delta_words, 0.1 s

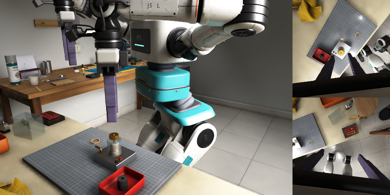R -288 114 821, 0 100 0, -42 0 91, 128. L -89 211 522, 0 100 0, -9 0 100, 50. Base. Camera 364, 0 31 95, 100 1 0

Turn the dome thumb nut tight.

R right 0 L up 20 tipaway 0 B500500500
